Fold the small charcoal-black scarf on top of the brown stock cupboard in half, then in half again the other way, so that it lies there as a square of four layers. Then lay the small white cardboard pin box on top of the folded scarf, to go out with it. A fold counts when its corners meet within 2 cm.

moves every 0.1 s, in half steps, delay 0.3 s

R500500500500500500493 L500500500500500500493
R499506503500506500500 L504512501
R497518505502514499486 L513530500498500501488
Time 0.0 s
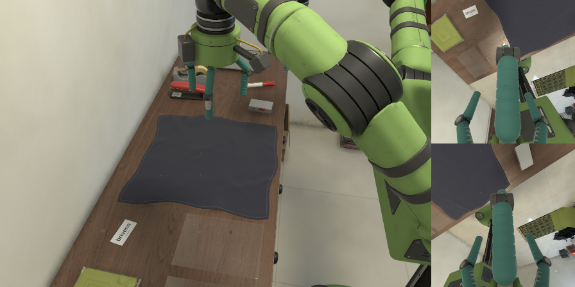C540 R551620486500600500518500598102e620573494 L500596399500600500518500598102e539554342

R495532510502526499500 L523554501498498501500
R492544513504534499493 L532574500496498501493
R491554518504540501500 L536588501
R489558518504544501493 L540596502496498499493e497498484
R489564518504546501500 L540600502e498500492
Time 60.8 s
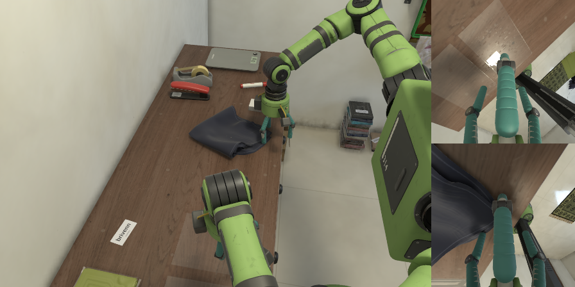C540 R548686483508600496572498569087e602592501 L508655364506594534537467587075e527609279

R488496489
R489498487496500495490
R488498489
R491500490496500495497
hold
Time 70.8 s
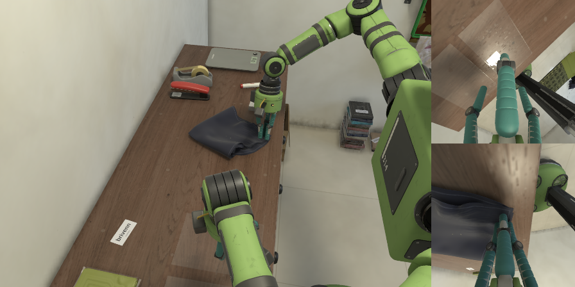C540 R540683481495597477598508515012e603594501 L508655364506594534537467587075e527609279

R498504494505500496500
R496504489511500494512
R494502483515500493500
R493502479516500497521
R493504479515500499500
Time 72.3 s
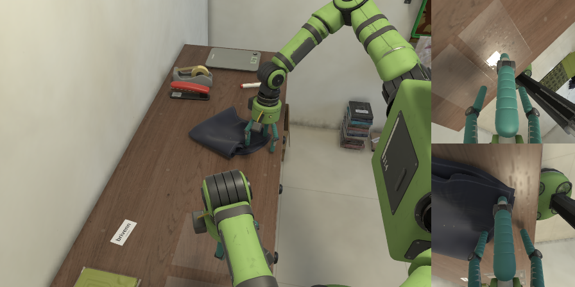C540 R537684473496600493599505516078e591585497 L508655364506594534537467587075e527609279

R500488500
R500472500
R500458500
R500446500
R500442500
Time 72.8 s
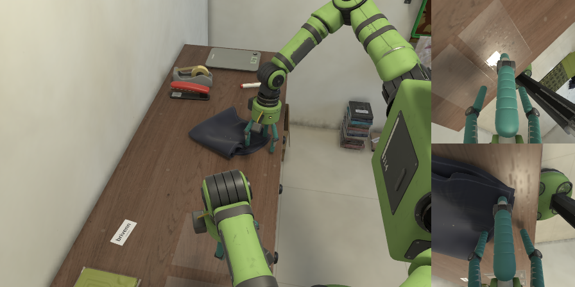C540 R537683473496600493599505516078e592584497 L508655364506594534537467587075e527609279

R500456500
R500474500
hold
hold
hold
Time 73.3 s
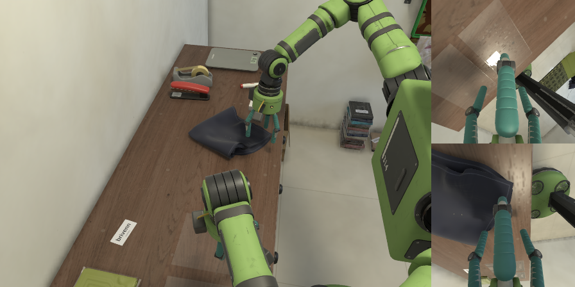C540 R537674473496600492599505516078e597582497 L508655364506594534537467587075e527609279

R499486517500504500500
R500468538503510501500
R499448570503516503503
R501436594506522504504
R502436615506528506500
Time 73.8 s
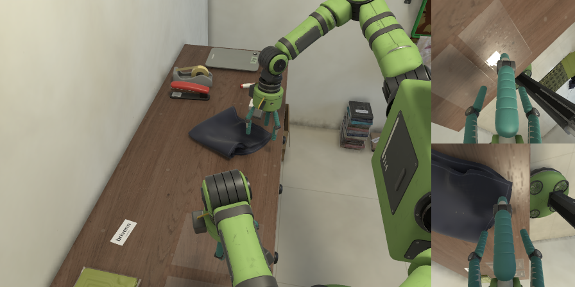C540 R537671474496600493599505515078e598582497 L508655364506594534537467587075e527609279

R502446630507532508500
R501466640507534508500e540520506
R501484647507536508504e527522506
R501500647507536508500e512518505
R502508642507534510500
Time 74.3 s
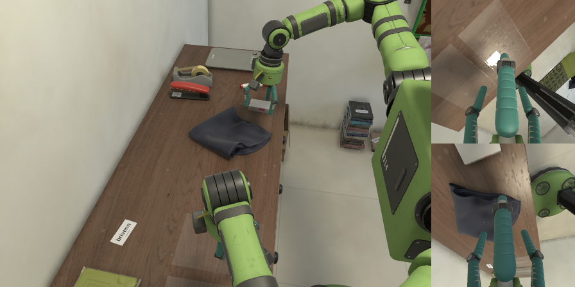C540 R537660496490599497599510497082e610586499 L508655364506594534537466587075e527609279

R501514620507528508500
R501514594504522507500
R499510557
R499506530503508503500
hold
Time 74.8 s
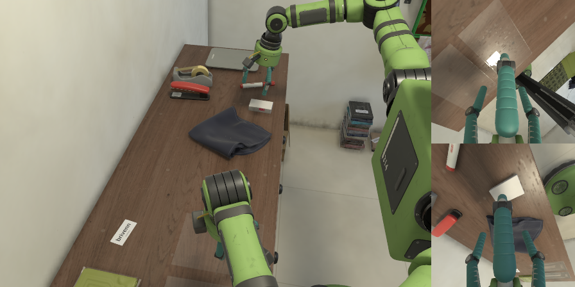C540 R537661522484599503596516476086e611590501 L508655364506594534537467587075e527609279

hold
hold
R498522501
R496544499
R494572500
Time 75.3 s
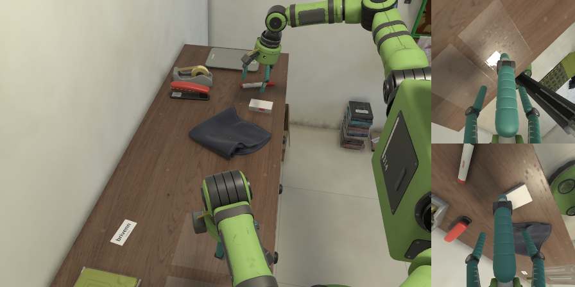C540 R537662526483598505595518473086e611591501 L508655364506594534537467587075e527609279

R492584501
R494584502
R496574501
R498564501
R499552498500500500488
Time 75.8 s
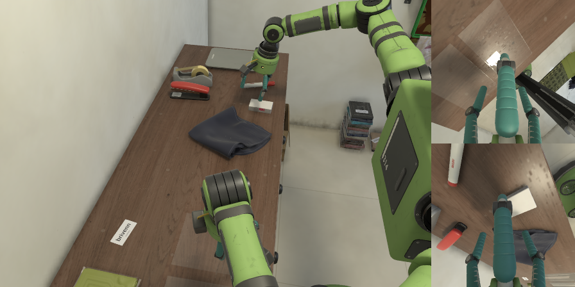C540 R536674526483598505595517473086e607593501 L508655364506594534537467587075e527609279

R503534497
R506514498500500500477
R508500498
R510496497500500500468
R510496497
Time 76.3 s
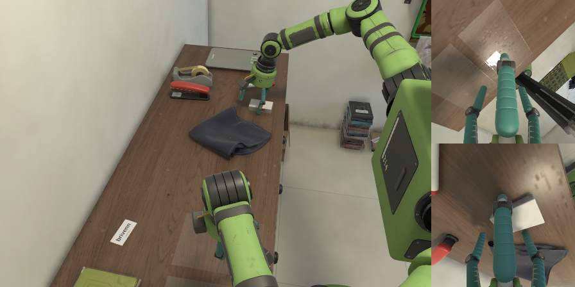C540 R536684526484599505595517473086e603595501 L508655364506594534537467587075e527609279

R508498498
R506498498
R504492501
R503482501
R500468500
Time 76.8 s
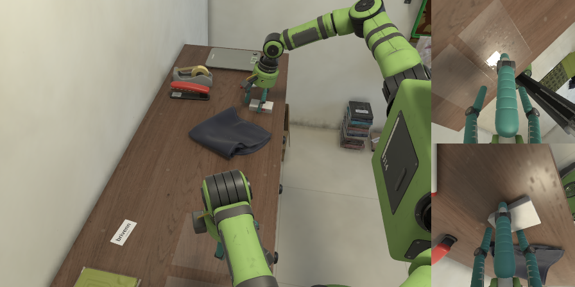C540 R537683525483599505595517473057e606596502 L508655364506594534537467587075e527609279

R499450498
R499436498
R502428499e522484497
R503430501
R502448499
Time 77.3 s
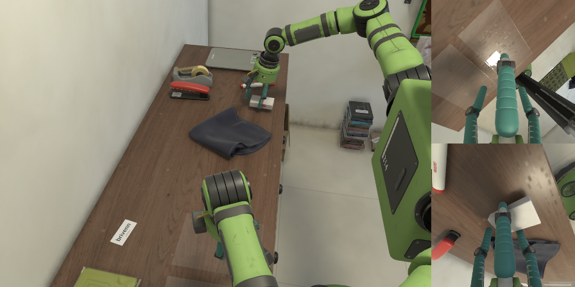C540 R538676525483598505595517473057e609595502 L508655364506594534537467587075e527609279

hold
R500490500
hold
hold
hold
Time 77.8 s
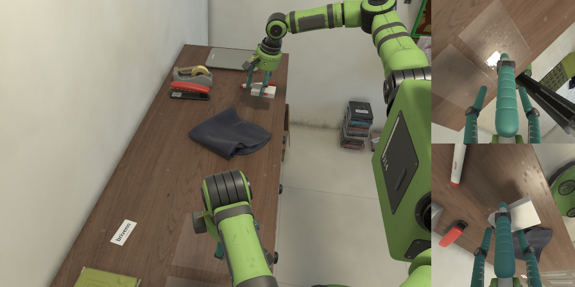C540 R538667525483598505595517473057e611593501 L508655364506594534537467587075e527609279

hold
R491490486
R482480470
R469468443
R455460420
R446464398
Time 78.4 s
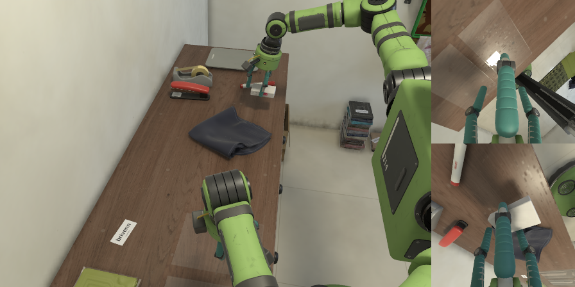C540 R537666524484599505595517473057e611592501 L508655364506594534537467587075e527609279

R438472386
R434492381
R431508379
R435528382
R440540391
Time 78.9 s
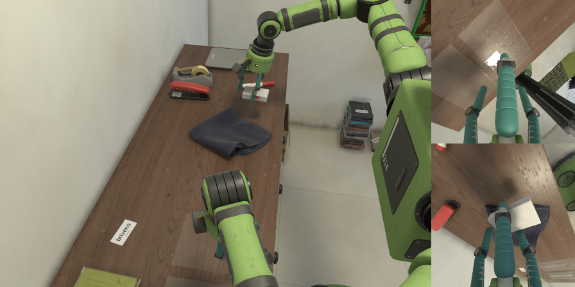C540 R527660505484599506595517473057e602581498 L508655364506594534537467587075e527609279

R456550415
R471552442
R484552471
R493550490
R497550499499500503500
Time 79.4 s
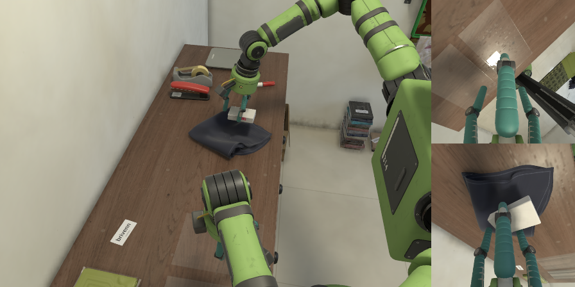C540 R516667485484599505595517473057e585576492 L508655364506594534537467587075e527609279

R500548500
R500548500
R500542500500500500508
R496530501
R494514502500500500519
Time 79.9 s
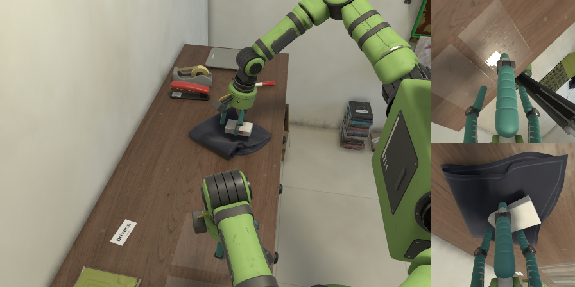C540 R515677484483598505595517473057e580579491 L508655364506594534537467587075e527609279

R492502502
R492490502500500500506
R492472502
R494452502
R498428501
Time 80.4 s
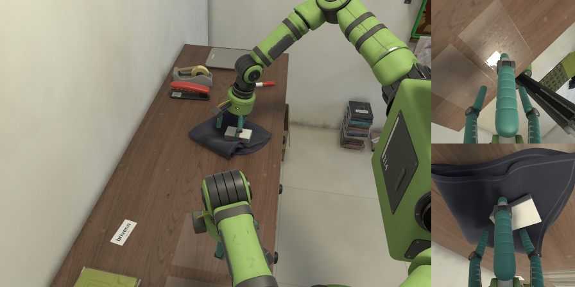C540 R514680484484599505595517473081e578581491 L508655364506594534537467587075e527609279

R504408499500500500503
R508394498
R508388498
R508386498
R506392498
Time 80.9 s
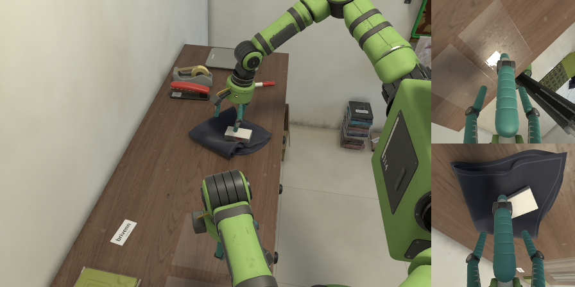C540 R514666484483598505595518473084e584576491 L508655364506594534537467587075e527609279

R506422498
hold
hold
hold
hold
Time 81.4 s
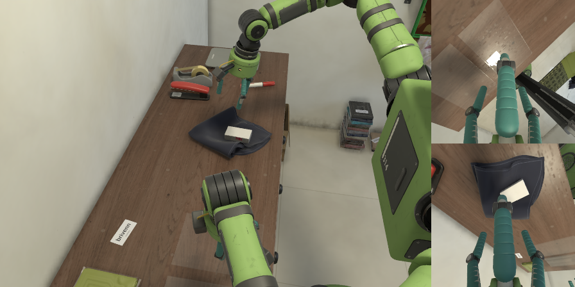C540 R515648484483598505595518473084e590570491 L508655364506594534537467587075e527609279

hold
hold
hold
hold
hold
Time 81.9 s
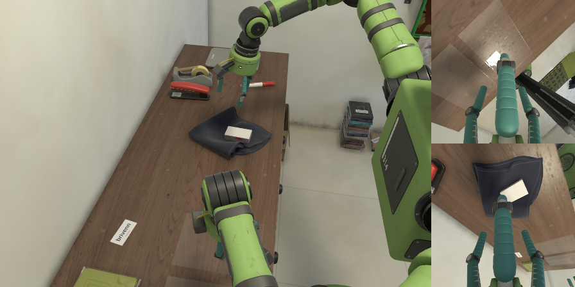C540 R515647484484599505595517473084e590570491 L508655364506594534537467587075e527609279

hold
hold
hold
hold
hold
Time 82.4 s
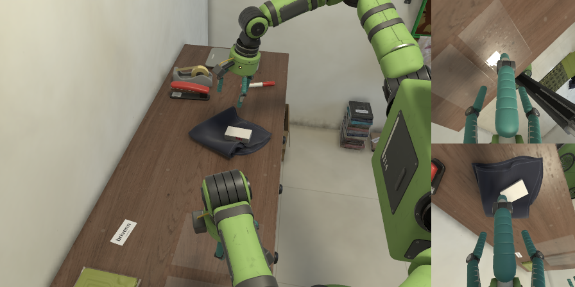C540 R515647484484599505595517473084e590570491 L508655364506594534537467587075e527609279

done
